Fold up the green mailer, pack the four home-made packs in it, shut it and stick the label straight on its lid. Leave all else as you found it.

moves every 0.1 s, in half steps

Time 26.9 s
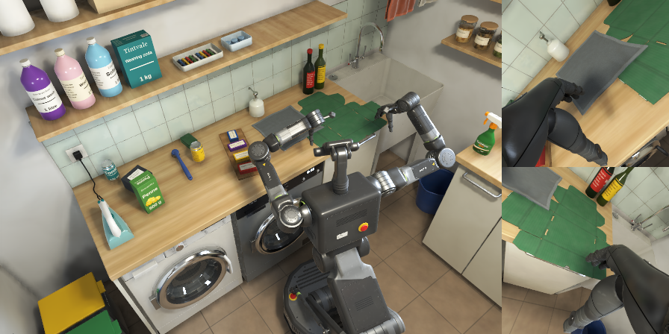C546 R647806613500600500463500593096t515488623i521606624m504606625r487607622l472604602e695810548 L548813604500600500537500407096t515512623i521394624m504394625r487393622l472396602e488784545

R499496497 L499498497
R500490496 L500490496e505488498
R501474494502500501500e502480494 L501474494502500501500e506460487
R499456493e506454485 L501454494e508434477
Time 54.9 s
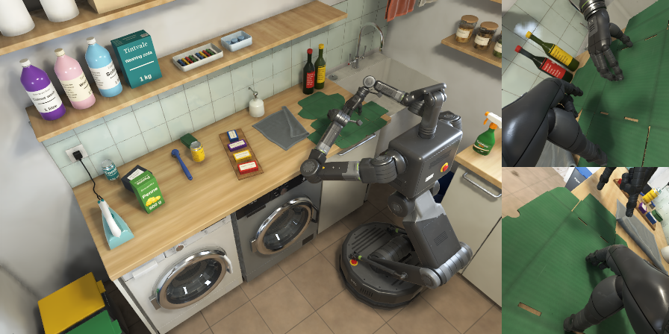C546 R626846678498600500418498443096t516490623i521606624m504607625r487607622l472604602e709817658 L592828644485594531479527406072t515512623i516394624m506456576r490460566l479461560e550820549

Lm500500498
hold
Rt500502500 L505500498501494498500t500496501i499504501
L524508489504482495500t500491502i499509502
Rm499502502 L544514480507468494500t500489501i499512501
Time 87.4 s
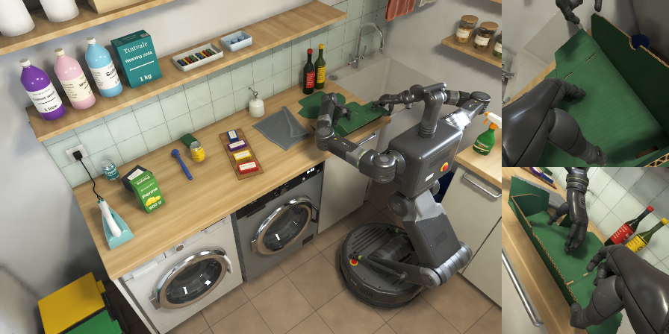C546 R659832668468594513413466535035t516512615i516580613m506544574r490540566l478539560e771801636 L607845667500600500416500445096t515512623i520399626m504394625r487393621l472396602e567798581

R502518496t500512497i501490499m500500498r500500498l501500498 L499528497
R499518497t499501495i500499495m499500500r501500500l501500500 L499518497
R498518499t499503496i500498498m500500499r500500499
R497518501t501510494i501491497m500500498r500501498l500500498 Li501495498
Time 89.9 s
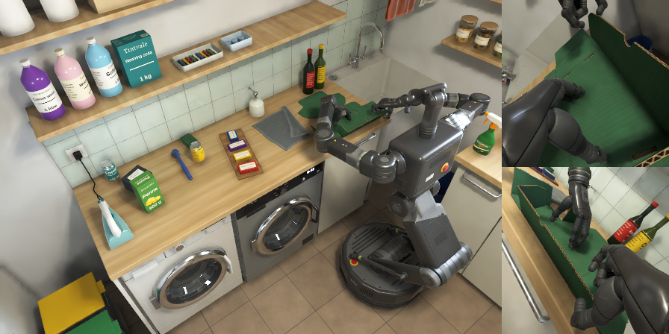C546 R659838668468594513413466535031t516515607i516578608m506544574r490540566l479539559e771802636 L607846667501600502416503445096t515509623i521394624m504394626r487393621l472396602e567800580

R498502506
R495514522500494500500
R489520535500488500500 Lt501499500m499497500
R482510540500476500500
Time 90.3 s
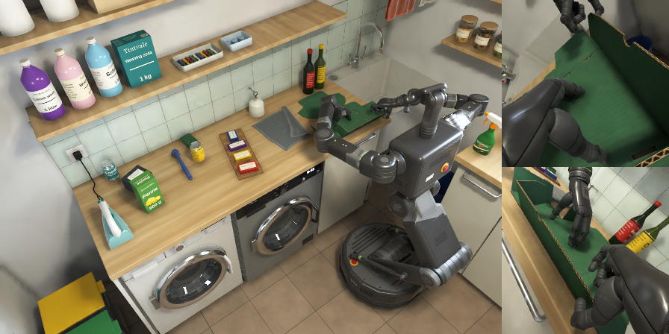C546 R659840671468594512412466533031t516515607i516578608m506544574r490540566l479539559e770805637 L607846666501600502416502445096t515509623i521394624m504394625r487393621l472396602e567800580

R479494532500468500500 Lm499497500
R477484523500462500500
R475484513500460500500
R473484506500460500500t499501500
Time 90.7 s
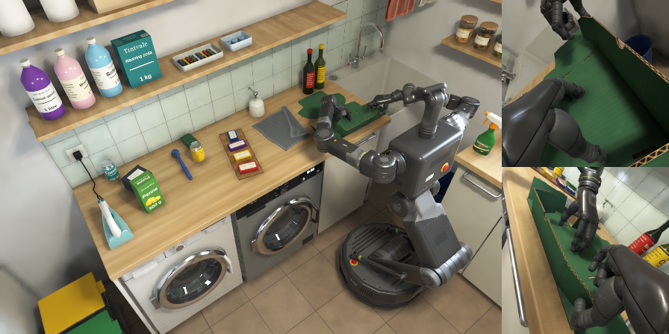C546 R654839677466594503406466509031t517515608i516578608m506544574r490540566l479539559e762812642 L607846667501600502416502445096t516509623i521394624m504393625r487393621l472396602e567800580

R471484501502462501500t499501499
R470484498502462501500t499501499
R470486498500462500500t499501499
R472488494500462500500
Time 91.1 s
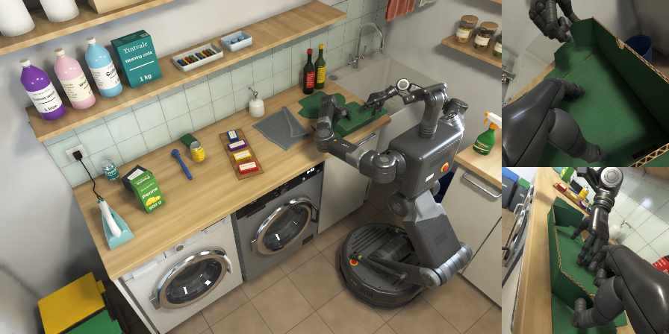C546 R649836676466594494408465484031t516515607i516578608m506544574r490540566l479540559e750818647 L607846667501600502416502445096t516509623i521394624m504393625r487393621l472396602e567800580

R472490490500460500500
R471492485501460498500 Lm499498501
R467492481501464498500
R455494472501470498500
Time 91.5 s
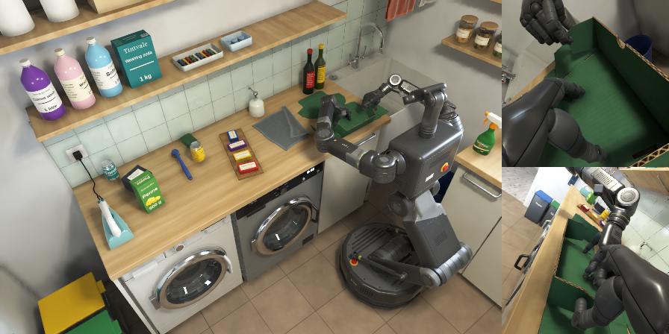C546 R643834674469594485415466460030t515516607i516578608m506544574r490540566l479539559e737820653 L607846667501600502416502445096t516509623i521394624m504393625r487393621l472396602e567800580

R450500459500478500500e452502514 Lt500499500
R452508444
R462514436
R481524428500500500500
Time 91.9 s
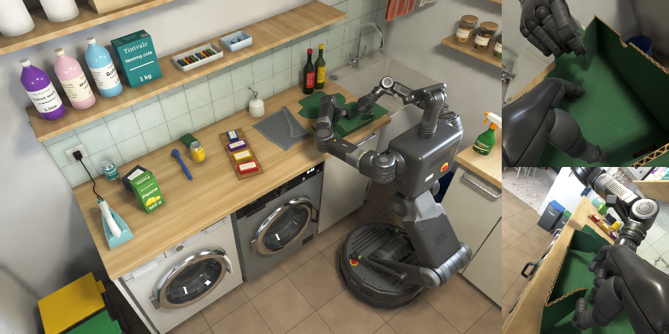C546 R634836664471594482420466452030t515516607i516578608m506544574r490540566l479540559e731822654 L607846667501600502416502445096t516509623i521394624m504393625r487393621l472396602e567800580

R496526435
R502516460t501499500 Lt499499500
R501500492 Lm499499501
R501480527
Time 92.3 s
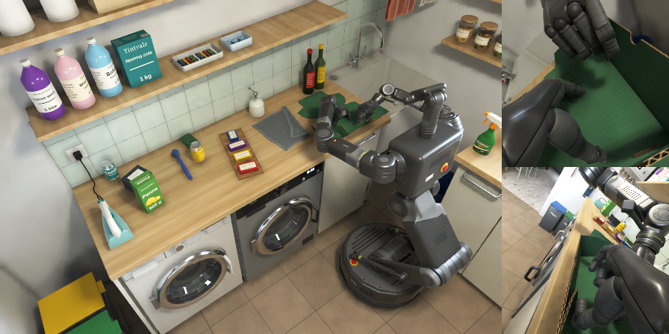C546 R633839655471594483420466451030t515516607i516578608m506544574r490540566l479540559e734824652 L607846667501600502416502445096t516508623i521394624m504393625r487393621l472396602e567800580

R508464547
R519452547
R533448540
R549448537501504498500
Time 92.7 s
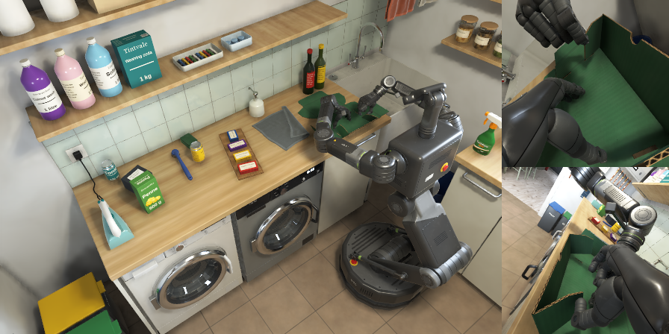C546 R637831664470594482420466452031t516515607i516578608m506544574r490540566l479540559e733820654 L607846667501600502416502445096t516509623i521394624m504393625r487393621l472396602e567800580

R559458541502506496500 Lt499499500
R562478553506506492500 Lm499499501
R563498566507502488500
R562512579509500484500e503472508
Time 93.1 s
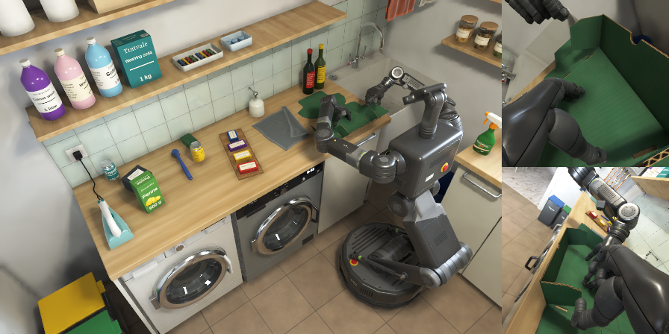C546 R650826675474596486416471453031t516515607i516578608m506544574r490540566l479539559e738815654 L607846667501600502416502445096t516509623i521394624m504393625r487393621l472396602e567800580

R557520586510498482500e490472513
R553524588511496481500e478474515 L499516497
R553530584511496481500
R548540571509496484500 Lm499499500
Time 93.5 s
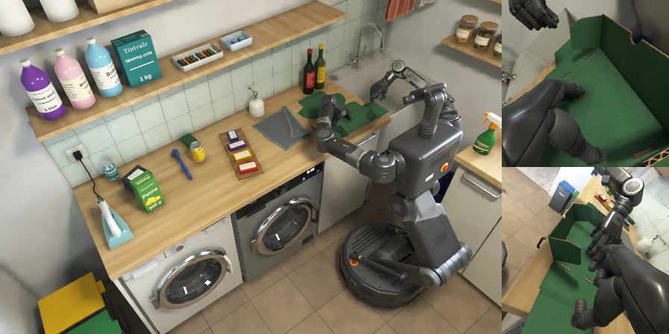C546 R660830690485598491415482451031t516515607i516578608m506544574r490540566l479540559e735810657 L607846667501600502416502445096t516509623i521394624m504393625r487393621l472396602e567800580

R541558557507498488500
R533580540506498492500
R523582523 Lm498500501
R513554510
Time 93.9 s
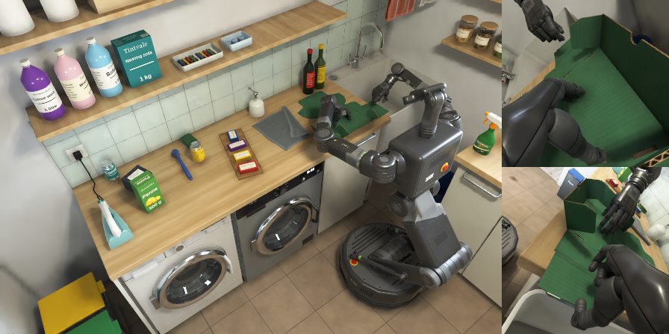C546 R669845701492600495415491448031t516515607i516578608m506544574r490540566l479540559e733812657 L607846667501600502416502445096t516509623i521394624m504393625r487393621l472396602e567800580

hold
hold
hold
hold
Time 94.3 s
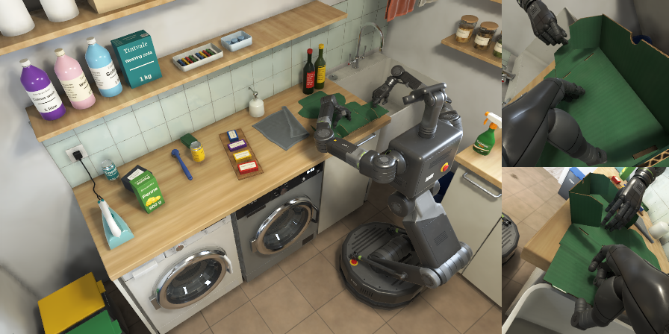C546 R670847702492600496415491448031t516515607i516578608m506544574r490540566l479540559e733813657 L607846667501600502416502445096t516509623i521394624m504393625r487393621l472396602e567800580

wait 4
Lm499500502
hold
hold
R498510499 Lt499498500
R496520500
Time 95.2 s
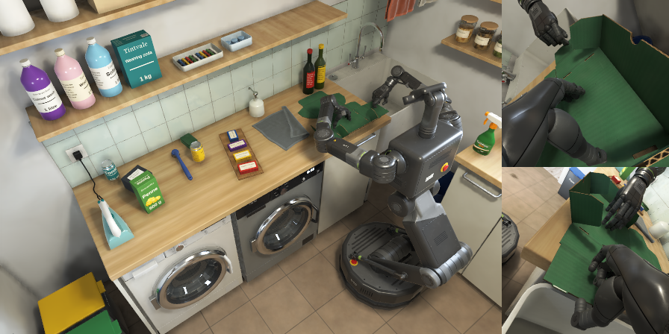C546 R670849702492600496415491449031t516515607i516578608m506544574r490540566l479540559e733813657 L607846667502600502416503445096t516509623i521394624m504393626r487393621l472396602e567800580

R493518497
R491508496
R490500493
R490498493 Lm498500501
